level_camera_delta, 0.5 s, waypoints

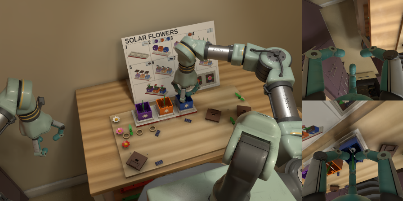R 115 766 744, 1 100 -1, 71 -1 -70, 16, tips 0 -17 132, 14 8 132, -14 8 132. L -365 701 476, 0 100 0, 82 -1 57, 42, tips 0 29 133, 25 -14 133, -25 -14 133. Base. Camera 847, -2 73 69, 100 3 0

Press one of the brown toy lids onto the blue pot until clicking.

R500489500500499500512t500493501i507504501m493504501 L500500500500500500501t500500501i501500500m499500500 B500500500
